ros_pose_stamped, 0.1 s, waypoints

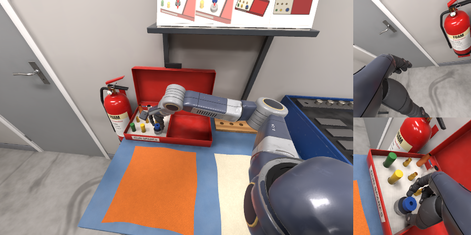R 536 -126 917, 0 0 -100, 97 25 0, 18, tips 6 25 124, 24 69 125, 7 45 69, -10 41 62, -22 40 56. L 494 321 1177, 0 0 -100, -100 0 0, 96, tips 15 12 123, 21 -106 124, 4 -106 125, -13 -107 122, -28 -104 102. Base. Head -24 42. Camera 110 -33 1357, 68 -30 -67, -41 -91 0
right_pose: {position: {x: 0.5365, y: -0.1259, z: 0.9172}, orientation: {x: 0.612, y: 0.791, z: -0.001, w: 0.001}}
right_gripper: {position: 0.0177}
right_thumb: {thumb_x: 0.0061, thumb_y: 0.0246, thumb_z: 0.1245}
right_index: {index_x: 0.0237, index_y: 0.0693, index_z: 0.1255}
right_middle: {middle_x: 0.0066, middle_y: 0.0452, middle_z: 0.0691}
right_ring: {ring_x: -0.0095, ring_y: 0.0413, ring_z: 0.0621}
right_little: {little_x: -0.0216, little_y: 0.0404, little_z: 0.0557}
left_pose: {position: {x: 0.4944, y: 0.3206, z: 1.1774}, orientation: {x: 0.707, y: -0.707, z: -0.001, w: 0.001}}
left_gripper: {position: 0.0960}
left_thumb: {thumb_x: 0.0151, thumb_y: 0.0120, thumb_z: 0.1231}
left_index: {index_x: 0.0211, index_y: -0.1057, index_z: 0.1242}
left_middle: {middle_x: 0.0040, middle_y: -0.1062, middle_z: 0.1253}
left_ring: {ring_x: -0.0125, ring_y: -0.1069, ring_z: 0.1215}
left_little: {little_x: -0.0281, little_y: -0.1044, little_z: 0.1022}
base: {forward: 0.0000, left: 0.0000, turn_left: 0.000}
head: {pan: -0.418, tilt: 0.734}

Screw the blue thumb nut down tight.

right_pose: {position: {x: 0.5364, y: -0.1261, z: 0.9169}, orientation: {x: 0.608, y: 0.794, z: 0.000, w: 0.001}}
right_gripper: {position: 0.0015}
right_thumb: {thumb_x: 0.0002, thumb_y: 0.0366, thumb_z: 0.1236}
right_index: {index_x: 0.0293, index_y: 0.0572, index_z: 0.1240}
right_middle: {middle_x: 0.0066, middle_y: 0.0452, middle_z: 0.0683}
right_ring: {ring_x: -0.0096, ring_y: 0.0423, ring_z: 0.0613}
right_little: {little_x: -0.0212, little_y: 0.0405, little_z: 0.0553}
left_pose: {position: {x: 0.4946, y: 0.3200, z: 1.1774}, orientation: {x: 0.707, y: -0.707, z: 0.000, w: 0.001}}
base: {forward: 0.0001, left: 0.0002, turn_left: 0.000}
head: {pan: -0.407, tilt: 0.741}
